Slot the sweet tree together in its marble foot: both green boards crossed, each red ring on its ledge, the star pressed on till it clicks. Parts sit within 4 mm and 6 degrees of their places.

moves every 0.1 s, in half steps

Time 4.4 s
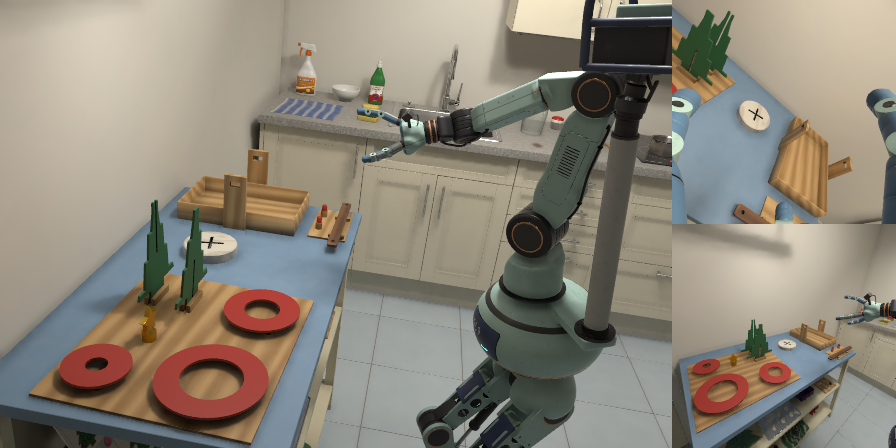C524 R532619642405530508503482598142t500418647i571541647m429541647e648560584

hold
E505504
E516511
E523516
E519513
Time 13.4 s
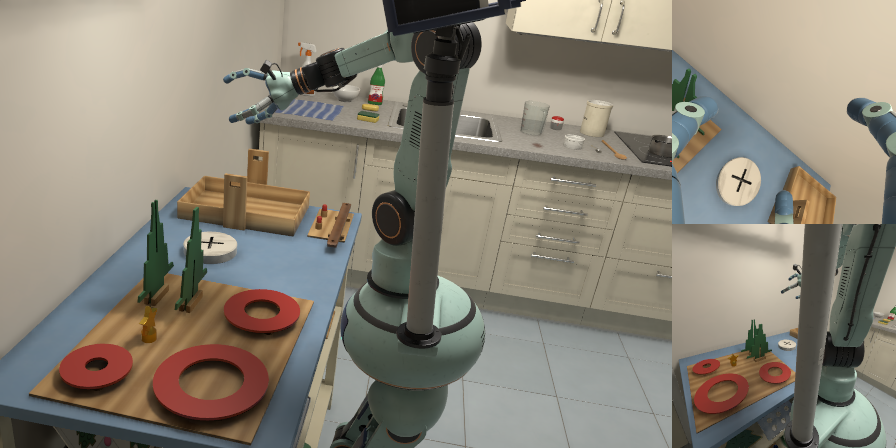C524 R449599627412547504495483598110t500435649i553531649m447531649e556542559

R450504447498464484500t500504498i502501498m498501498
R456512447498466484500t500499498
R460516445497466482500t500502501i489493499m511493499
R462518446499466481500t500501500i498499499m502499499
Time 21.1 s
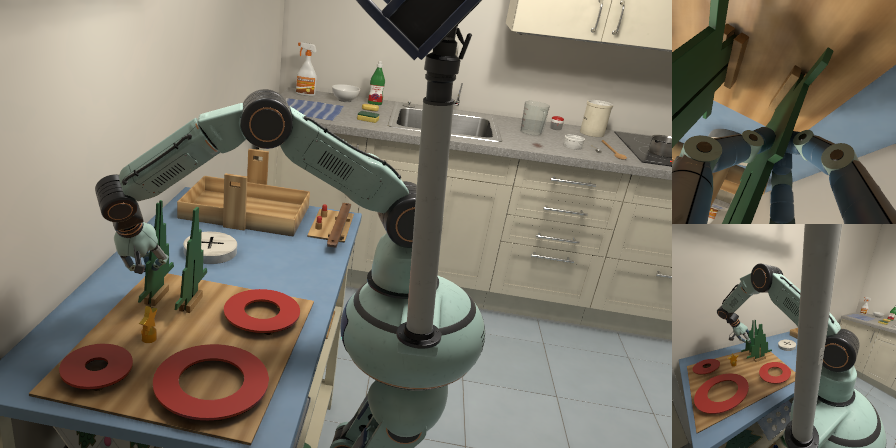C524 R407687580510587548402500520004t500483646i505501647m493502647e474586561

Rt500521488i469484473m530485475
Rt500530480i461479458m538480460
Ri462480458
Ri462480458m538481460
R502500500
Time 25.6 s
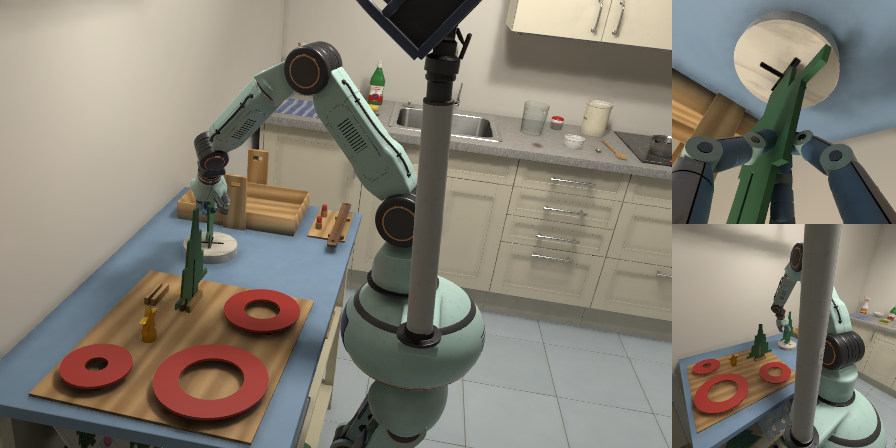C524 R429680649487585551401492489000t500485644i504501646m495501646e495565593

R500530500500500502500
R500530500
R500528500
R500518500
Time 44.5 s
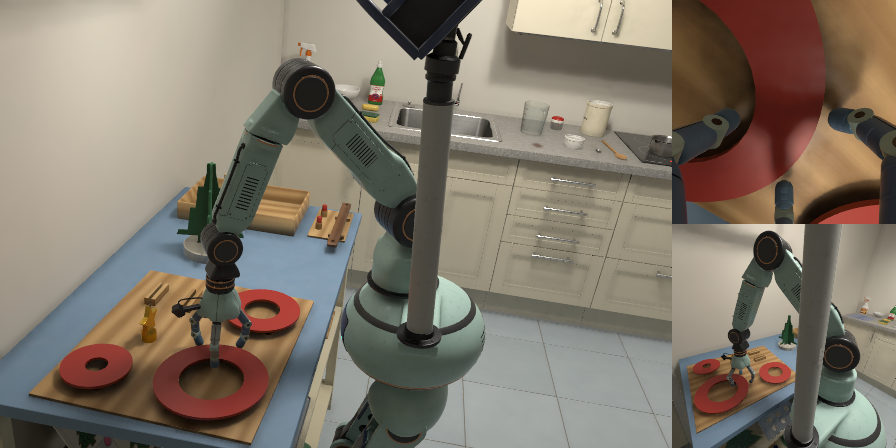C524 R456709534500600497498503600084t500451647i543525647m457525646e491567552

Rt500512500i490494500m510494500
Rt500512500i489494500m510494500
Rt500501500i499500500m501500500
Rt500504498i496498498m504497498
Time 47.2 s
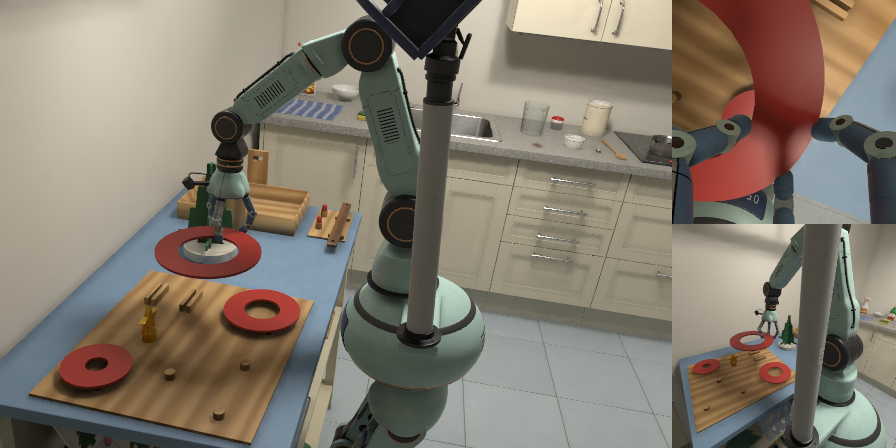C524 R451662585498600495524506597055t500461647i529516645m470517645e522547576

R492454599500514500500i492489497m510487496
R493456601502516500500
R494460598502516500500
R494462598500514500500
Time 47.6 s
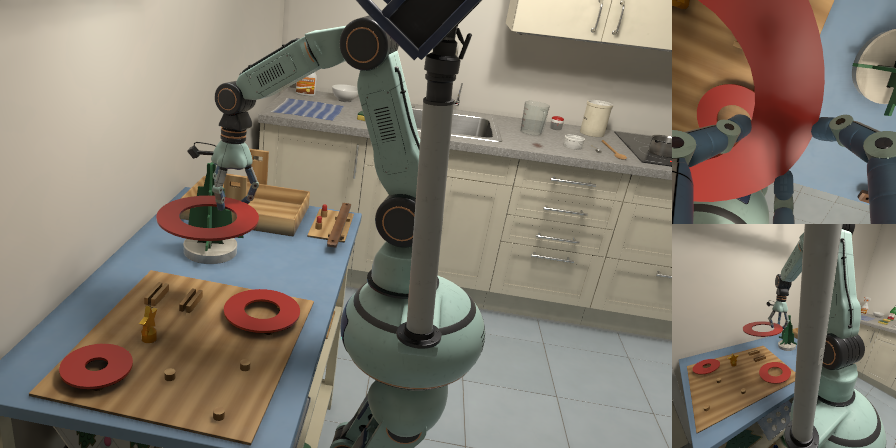C524 R450651609497600495537506593055t500461647i529516646m470517646e523547581

R493464603500516500500i492489497m509486496
R493468603500516500500
R495472602500516500500
R495474602500516502500
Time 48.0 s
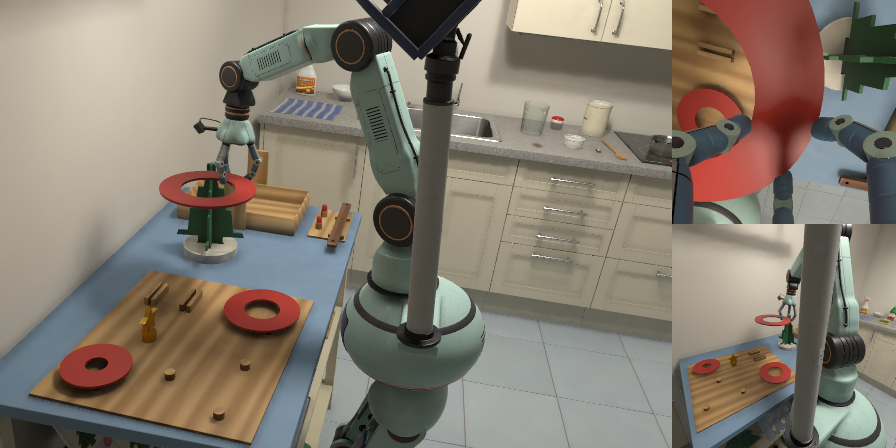C524 R448645629497600494546507588055t500461647i529516646m470517646e519550589

R496474606500516502500i493488497
R498476606500516500500
R498478606500516500500
R496478604500516502500
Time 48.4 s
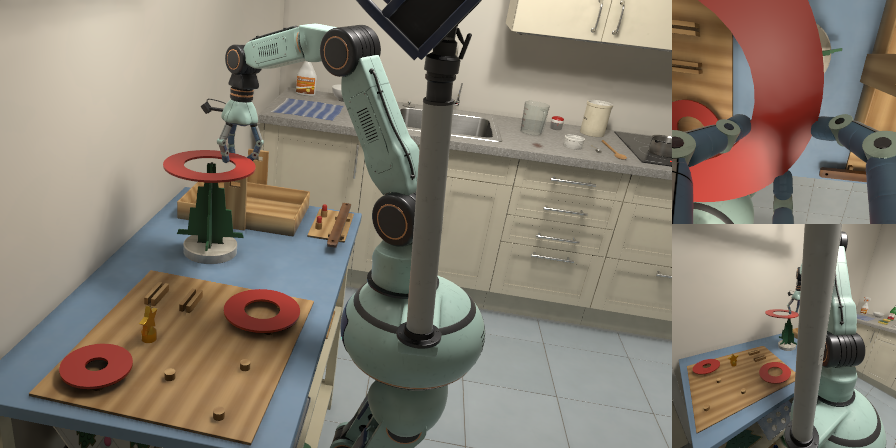C524 R447639656495600494558507581055t500461647i529516646m470516646e514555600

R496478604500516502500
R496486600500516502500
R497498587500514502500
R499520554
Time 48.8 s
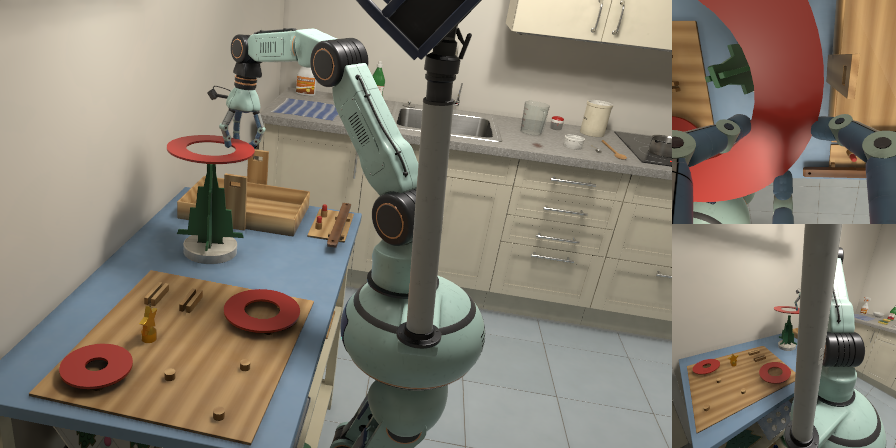C524 R446637674494600494566508575055t500461647i529516646m470516646e509565614

R499536519500504500500
R500526502
hold
hold
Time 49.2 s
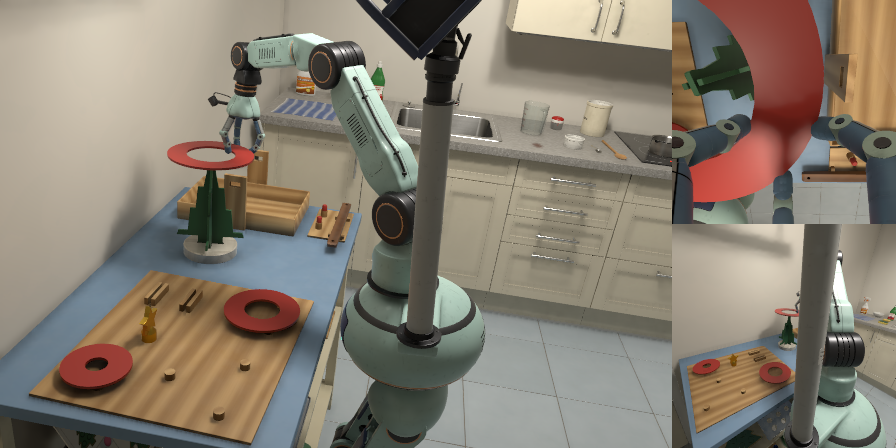C524 R446642677494600495567508574055t500461647i529516646m470516646e508567616

R500500500
R500504498
R500520500
R500540502502498501500
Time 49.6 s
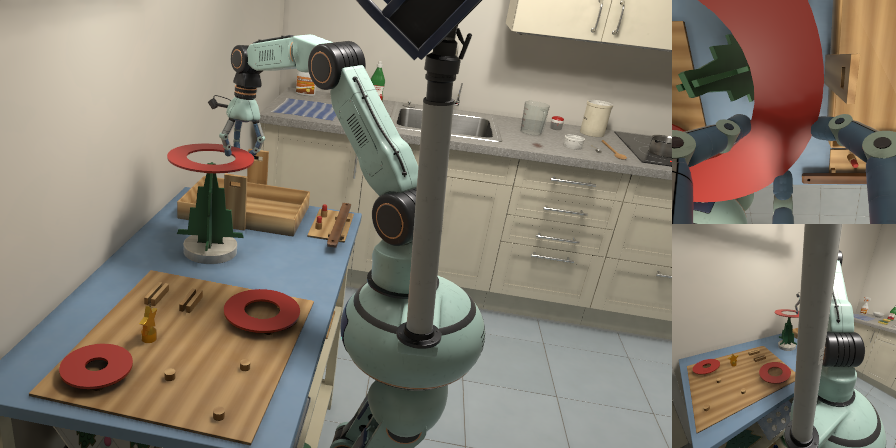C524 R446644677494600495567508574055t500461647i529516646m470516646e508567616

R501564504
R500580502
R500588500500500500500
R500594500
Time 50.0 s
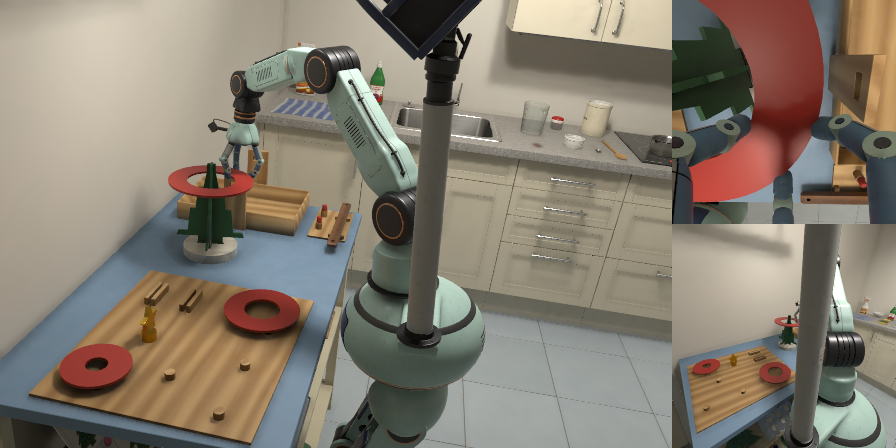C524 R446663677494600496567507574055t500461647i529515646m470516646e505570618

R500594500
R500594500
R500592500
R500588500
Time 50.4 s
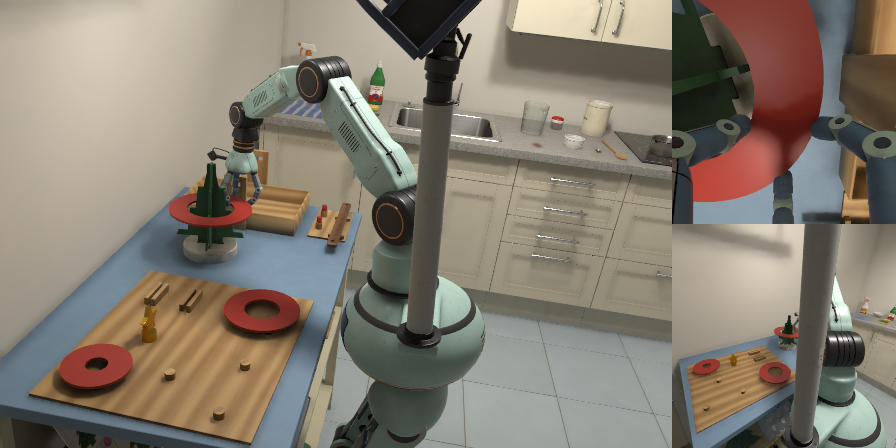C524 R446682677494600496567507574055t500461647i529515646m470516646e501577623

R500574500
R500558498
R500546498
R502536500
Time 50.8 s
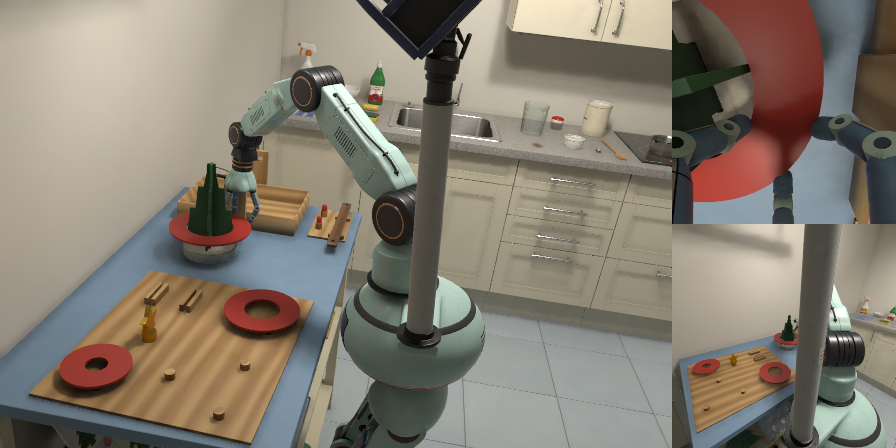C524 R446697677494600496567507574055t500461647i529515646m470516646e498584626

R500520500
R500506500
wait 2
Rt500510498i497494499m505494499
Rt500501500i499500500m501500500
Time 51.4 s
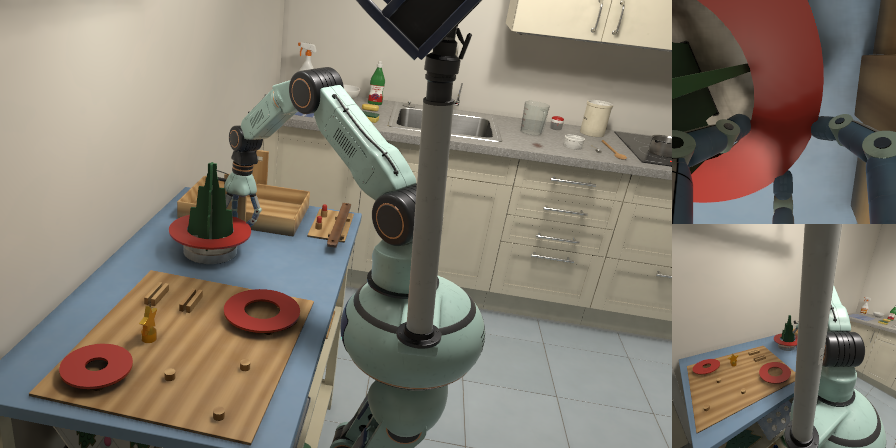C524 R446698677494600496567507574056t500461647i530516646m470517646e497585626

Rt500498500i502501500m498501500
Rt500496500i504502500m496501500
Rt500490499i512506500m490505500
Rt500490499i511507500m490506500
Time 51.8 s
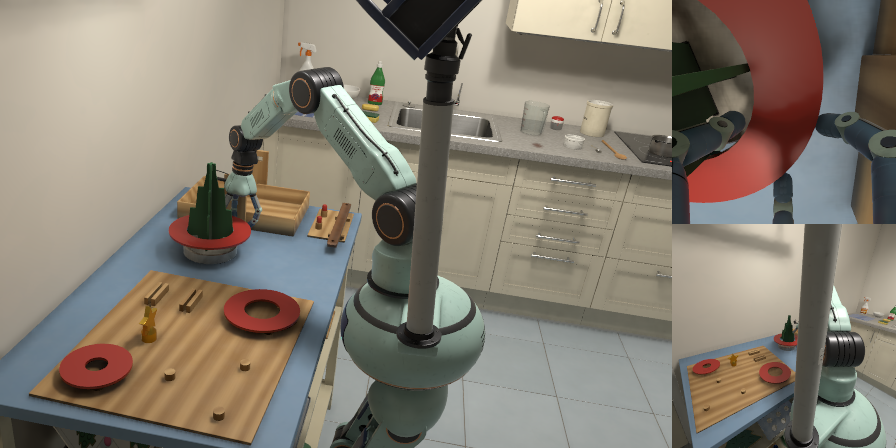C524 R446698677494600496567507574071t500453647i537520647m463520646e497585626

Rt500496499
Rt500501500i503503500
hold
hold
R500480500
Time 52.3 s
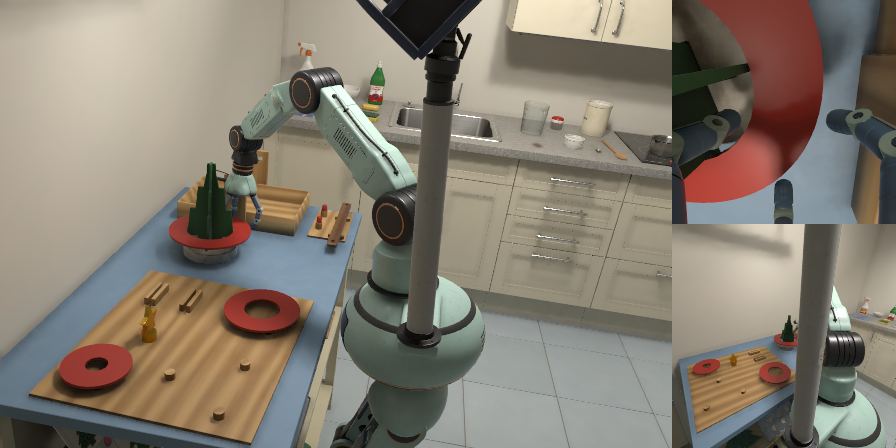C524 R446698677494600496567507574080t500452646i541524646m458524646e497585627

R502454500m500500501
R514430498
R528416497t500501500i499499500m502499500
R541412490502496501500t500505499i494496499m507497499
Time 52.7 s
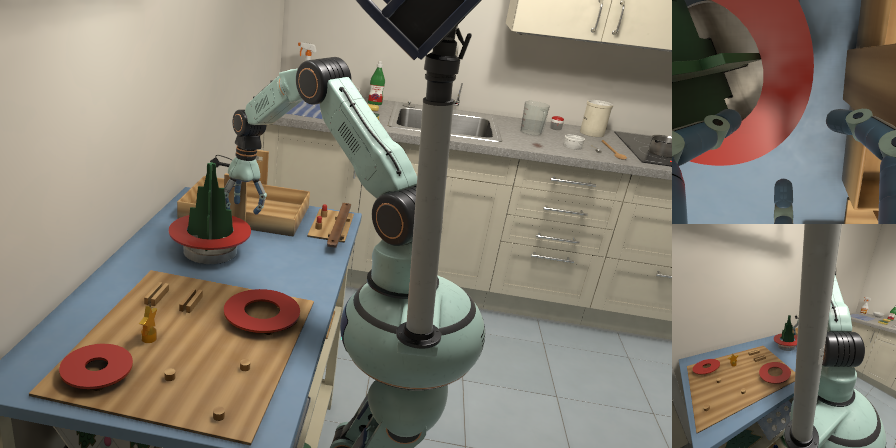C524 R449684677493600496567507574080t500452647i541524647m458524647e502576623

R546416478505492503500t500501500i499499500m501500500
R537440451508482506500i501501500
R521466429511472510500
R513480420514470513500
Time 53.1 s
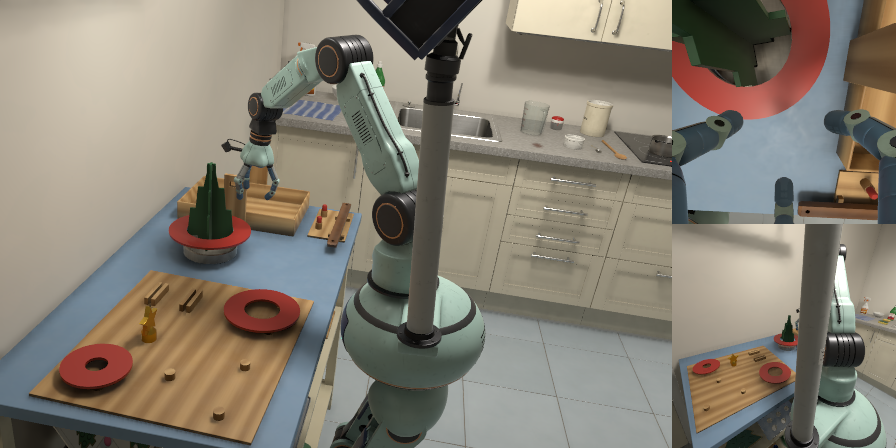C524 R457671667488599502556506583077t500453646i540523646m460523647e512561610

R513486420516470513500
R513490420515468511500
R510492419515466509500
R509496413514466505500
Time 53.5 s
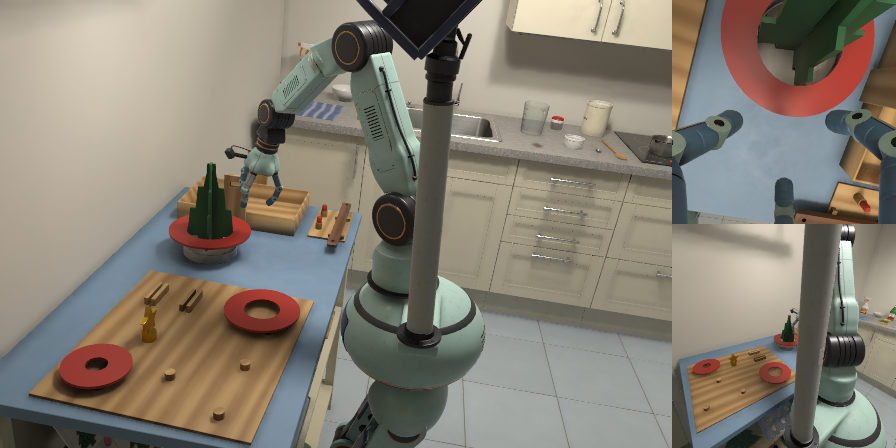C524 R460668650478597509534499594078t500453646i541524646m460523647e521551596

R510504411513466501500
R511512413507466496500
R511520413504466491500
R509528415501466487500
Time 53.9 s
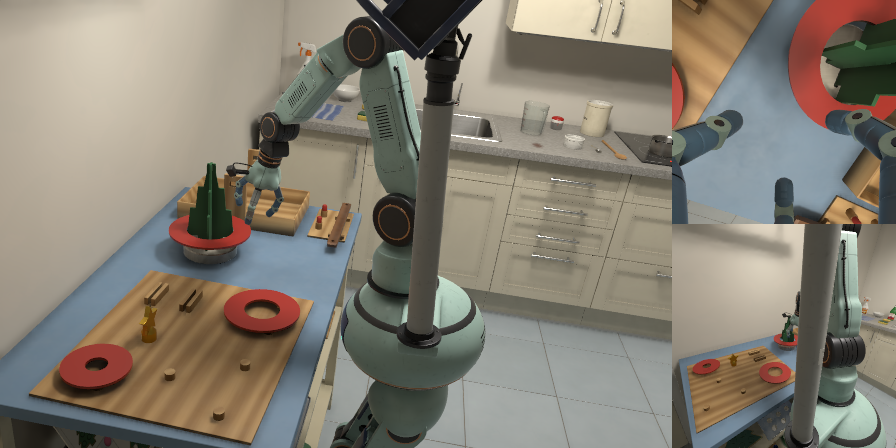C524 R462670630477597511508491599078t500453646i541524646m460523647e525547587

R508532418498466484500
R507536422496468483500
R508540426493470481500
R507542428491470480500
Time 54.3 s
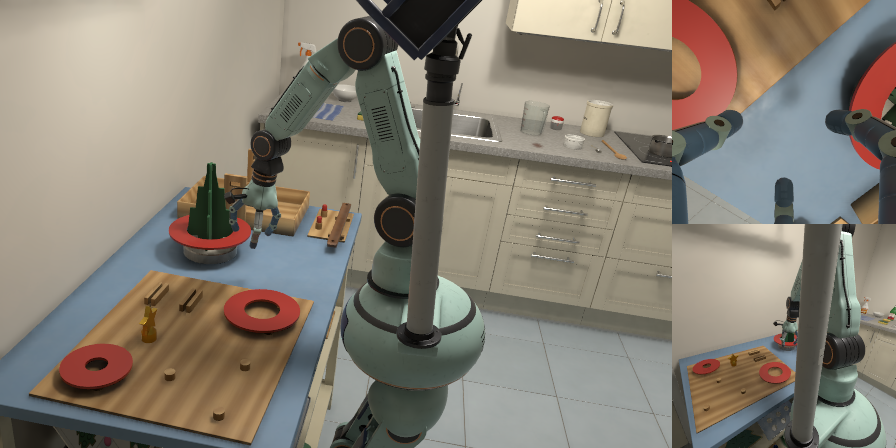C524 R464677614486599506485492599078t500453646i541524646m460523647e521548584

R506544426489468480500
R506546433490472484500
R506548441490476486500
R505550464492484492500
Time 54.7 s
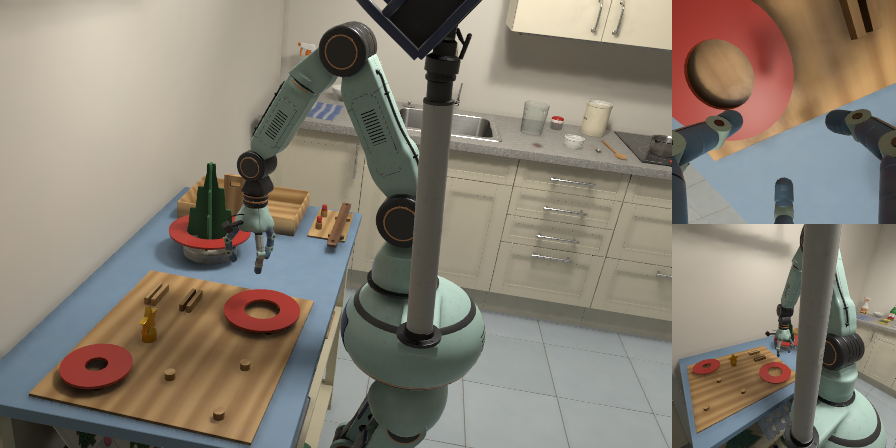C524 R467689597502600497461503592078t500453646i541524646m460523647e510553584

R501546487
R501528498
R500508500
hold
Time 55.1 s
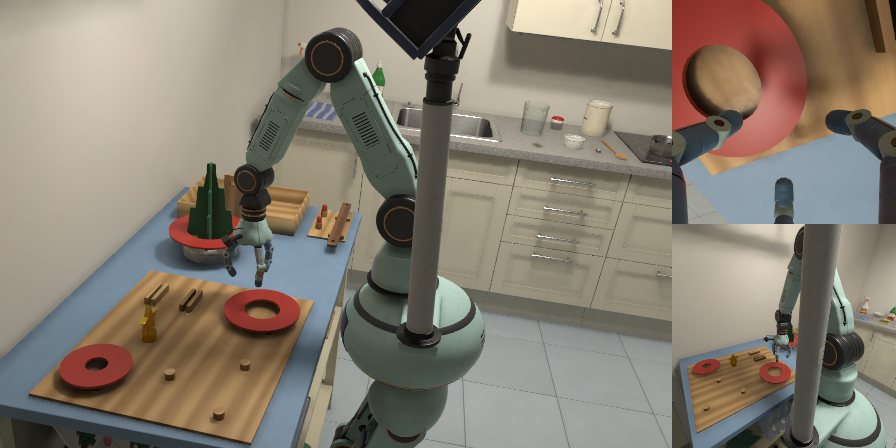C524 R467695595503600495459505591078t500453646i541524646m460523647e505556585

hold
R502514500
R501532498
R501544498
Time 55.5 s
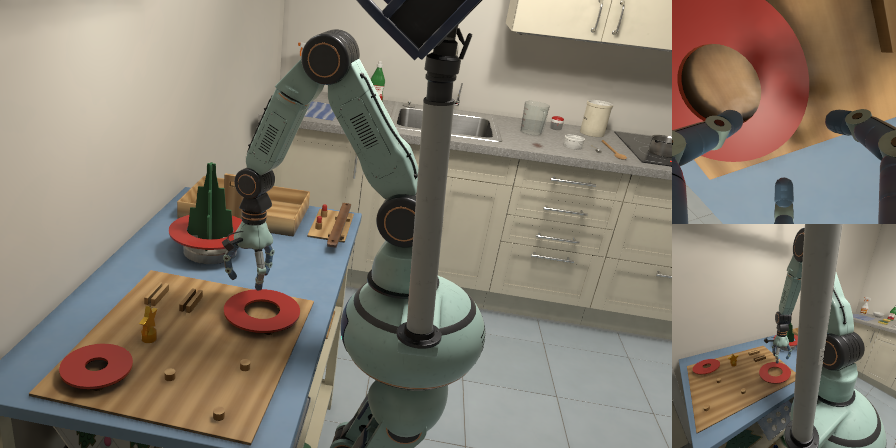C524 R467699595503600495459506591078t500453646i541524646m460523647e502558586

R501548498
R501542498
R501534498
R500518500
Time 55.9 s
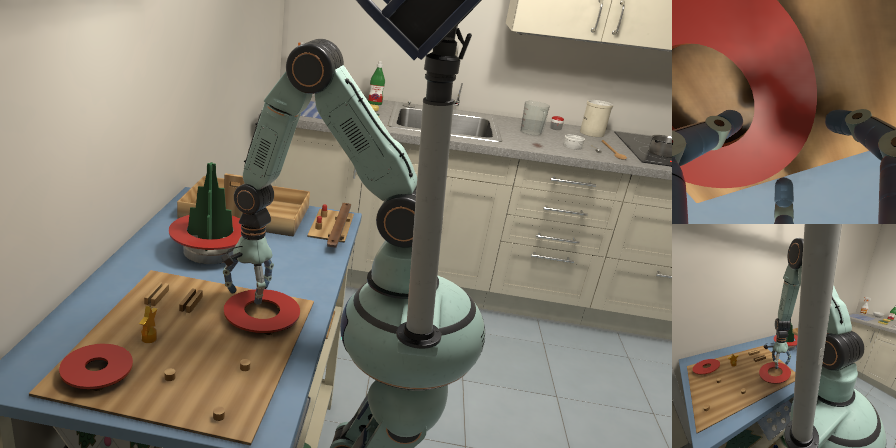C524 R467707595503600495459506591078t500453646i541524646m460523647e495564588

R500506500
hold
Rt500506500i495497500m505497500
Rt500512500i490494500m510494500
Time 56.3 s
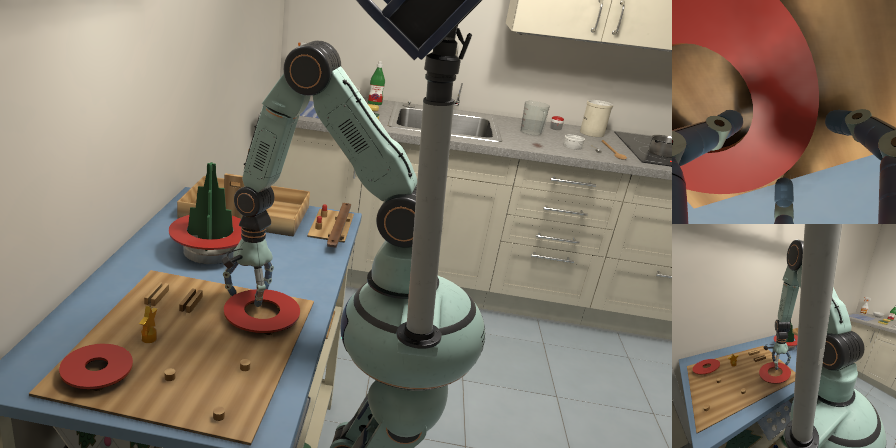C524 R467709595502600495459505591076t500454647i540523646m460523647e495564588

Rt500512500i490494500m510494500
Rt500511500i490494500m510494500
Rt500500499i499499499m502499499
Rt500505498i494496498m508495497
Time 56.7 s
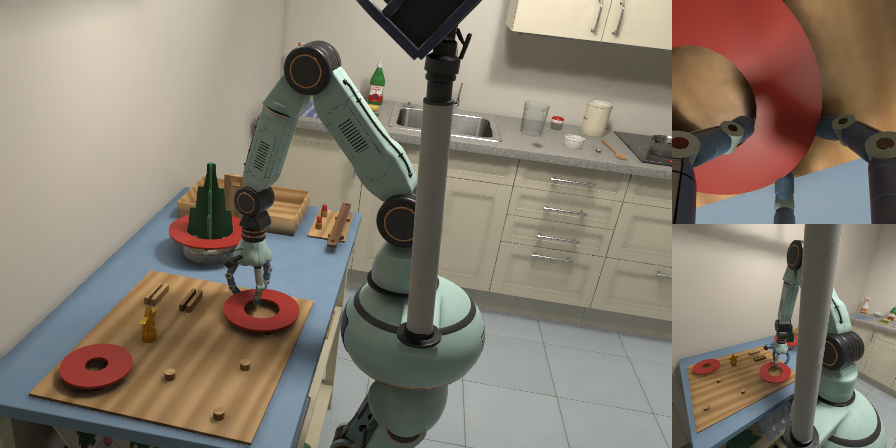C524 R467709595502600495459505591057t500464647i531518647m468519647e495564588

Rt500511496i488492495m514491494
Rt500514496i486492495m515490494
Rt500517495i486491495m515488494
Rm514488495
Ri489490496
Rt500516496m513487495
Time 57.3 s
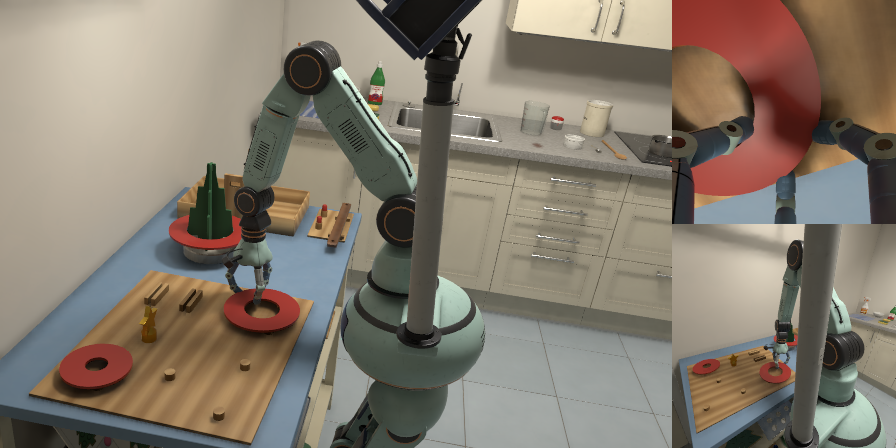C524 R467709595502600495459505591052t500464646i527518645m472518645e495564588

hold
R500496500i490489497
R500478500
R500456502i490489496m512486495
R499432504500502500500
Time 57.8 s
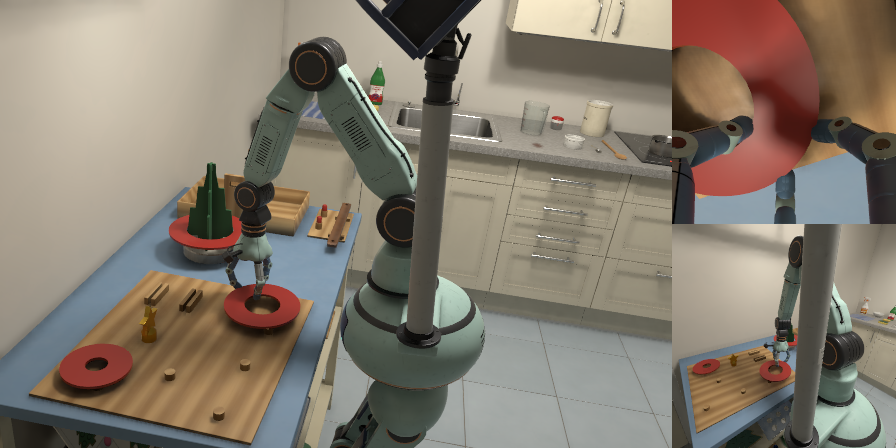C524 R467704595502600495459505591052t500463647i527516646m472517646e499561587

R497414511500506500500
R491408531500514500500
R486414551500522498500t500517495i491489496m511486495
R479418565498526499500
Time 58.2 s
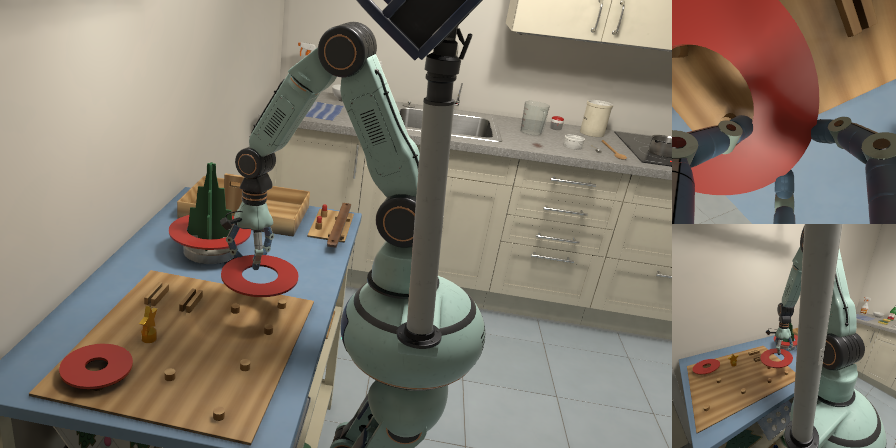C524 R465684601501600495468505595052t500463647i527516646m472517646e513552585

R478424569498528499500
R477424572500530498500
R477426572500532498500
R477428572500532500500i492489496m511486495
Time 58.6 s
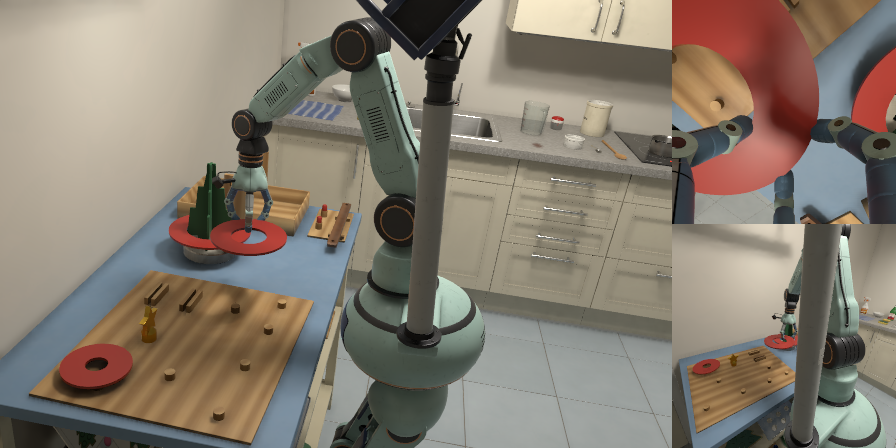C524 R461669615501600493488507599052t500463647i527516646m472517646e519550587

R477430574500532500500
R476434578500532500500
R476438583498534500500
R474444583498536500500i493489496m510486495
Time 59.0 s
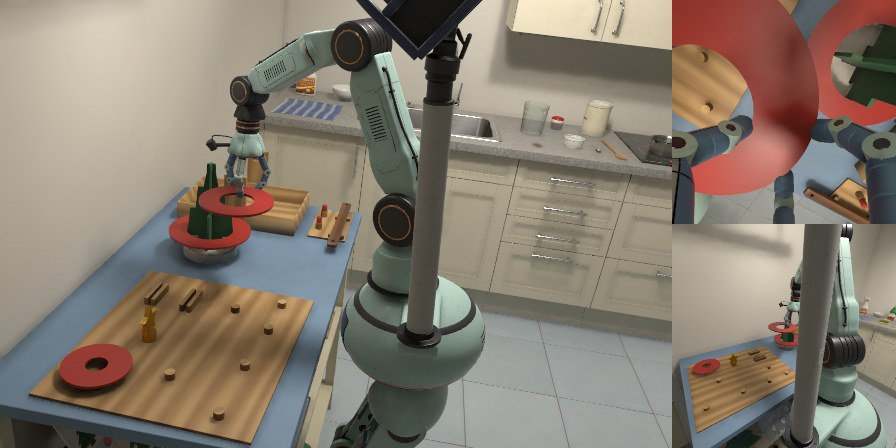C524 R456654632499600493513507599052t500463647i527516646m471516646e519551592

R474450585500536500500
R472456585500536500500
R474462585498536500500
R472464585498538500500i494489497m509486496
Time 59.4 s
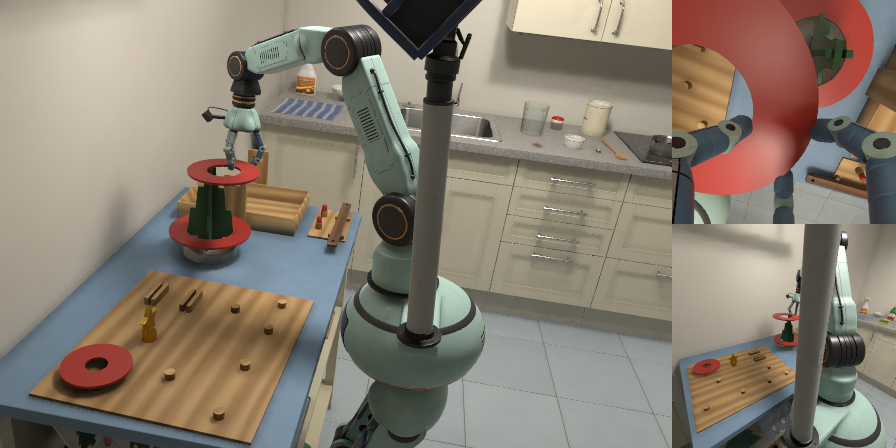C524 R449642653496600492543509590052t500463647i527515645m471516646e513556602

R474468585500536500500
R475478581500534502500
R477490572500532502500
R487516545500518502500
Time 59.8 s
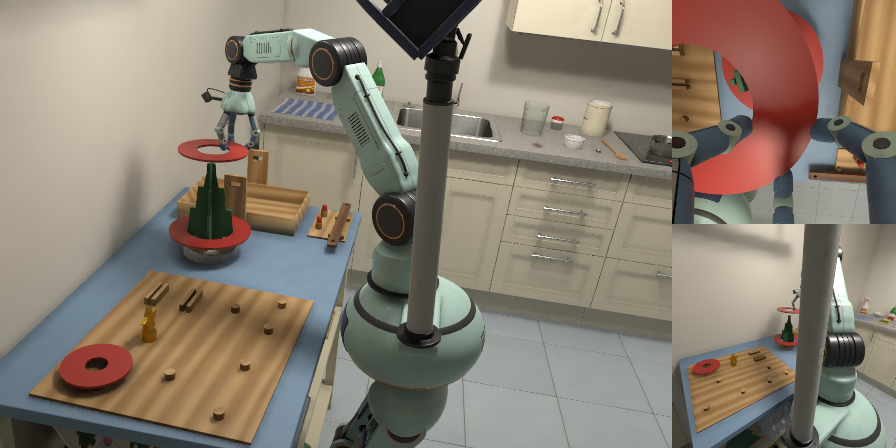C524 R443637670494600492565510575052t500462647i528515645m471516646e507565613

R496536516500506502500
R500526502
Rt500518494i495488497
R500500500
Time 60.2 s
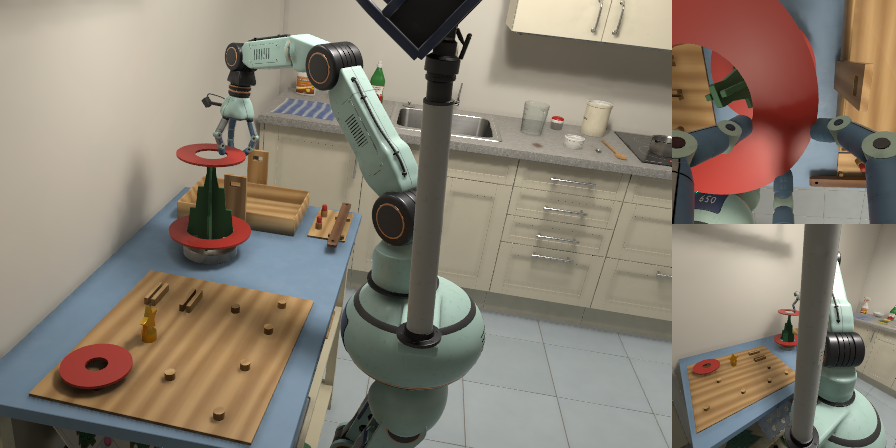C524 R442642673493599493567510574052t500462647i528515646m471516646e506567615

hold
R500504498
R502518500499500502500
R502534501497500503500
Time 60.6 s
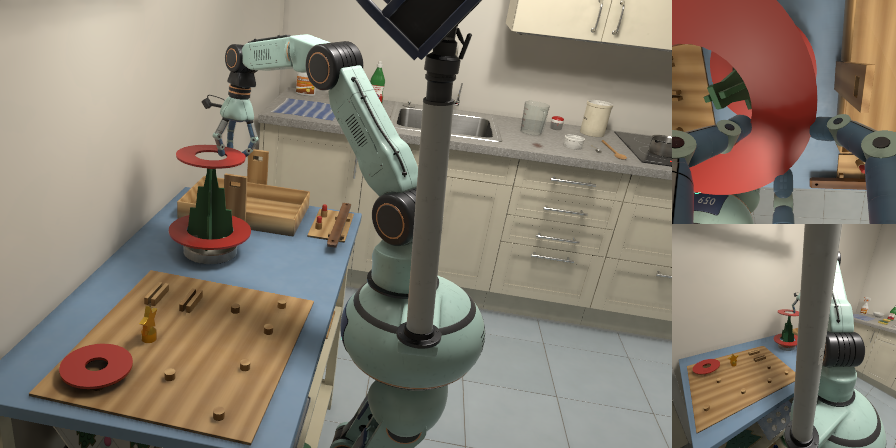C524 R442644673493599492567511574053t500462647i528514646m472516646e506567615

R501554504497500503500
R500568502
R500574500499500502500
R500576500
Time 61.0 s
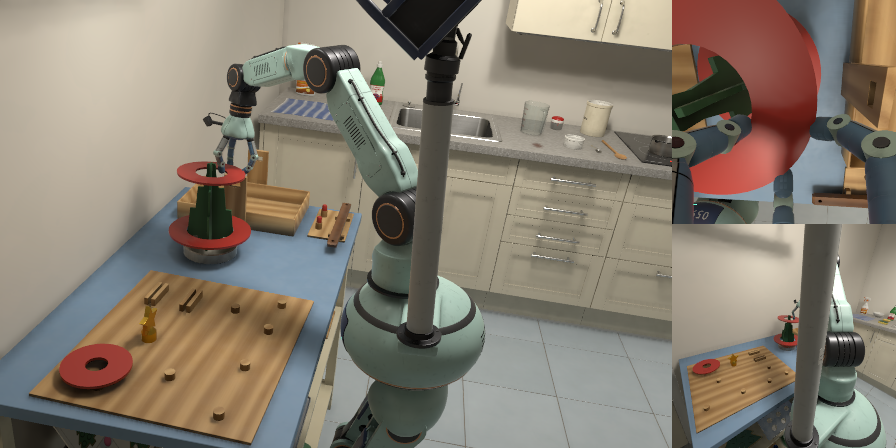C524 R443658673491599491567513573053t500462647i528514646m472516646e505570617

R500574500
R500574500
R500564500502500500500
R500550498505500497500
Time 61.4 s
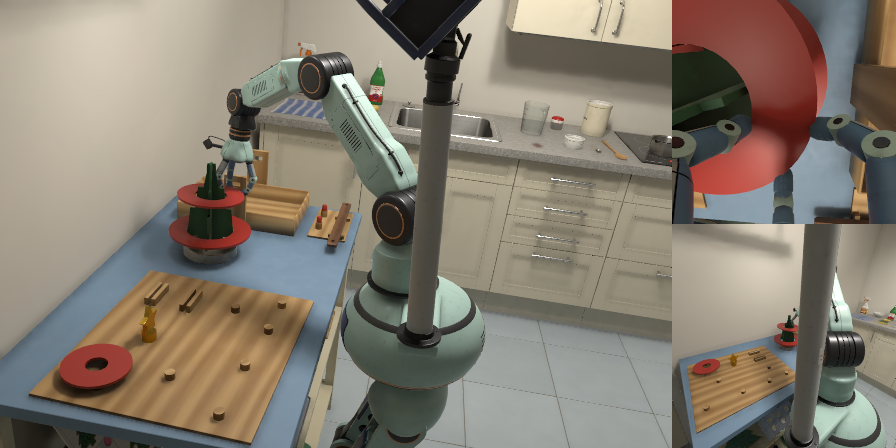C524 R443673673491599490567513573053t500462647i528514646m472516646e502575620

R500540498505500495500
R500534498505500495500
R500520500
R500506500
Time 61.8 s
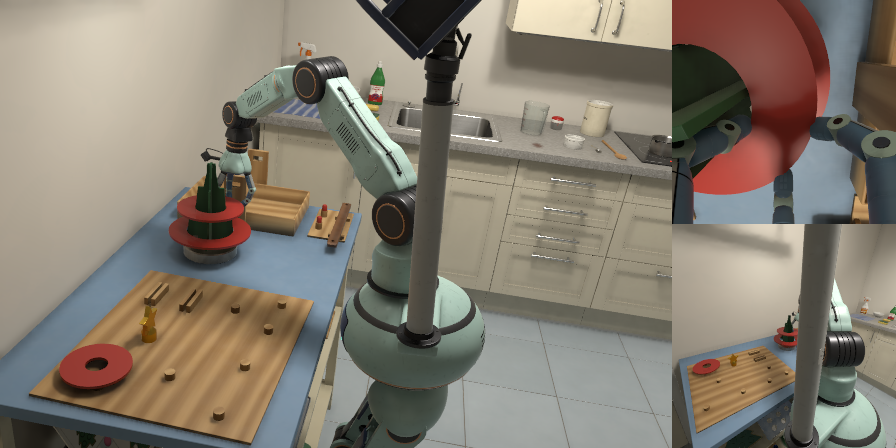C524 R443681673495600494567508574053t500462647i528514646m472516646e499577621

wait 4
Rt500510498i497495499m505494498
Rt500501500i499500500m501500500
R502500501t500498500i502501500m498501500
Rt500496500i504502500m496501500
